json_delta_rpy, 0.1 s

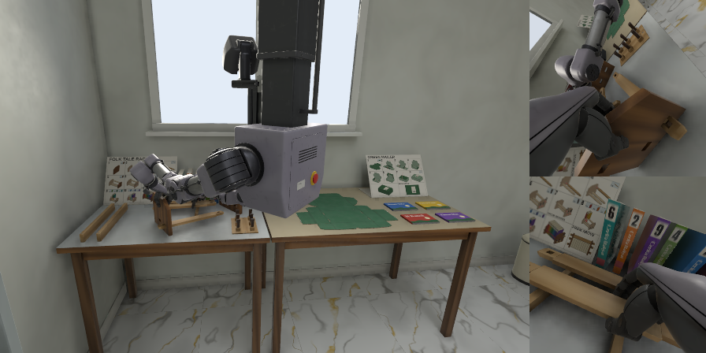R 732 -248 824, 27 17 -95, 67 -74 6, 34, tips 14 23 124, 23 72 125, 5 71 124, -11 40 61, -27 38 56. L 676 -13 911, 37 -10 -92, 39 92 6, 12, tips 15 -29 124, 21 -57 125, 5 -55 125, -11 -53 121, -29 -51 108. Base. Camera -451 766 1438, 54 -79 -28, -82 -57 2

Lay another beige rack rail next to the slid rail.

{"right": {"position": {"x": -23.2, "y": -3.0, "z": 5.5}, "rotation": {"roll": 0.2, "pitch": -0.3, "yaw": 1.3}, "grip": 0.20, "ring": {"ring_x": 0.0, "ring_y": 0.0, "ring_z": -1.2}}, "left": {"grip": 0.00}}
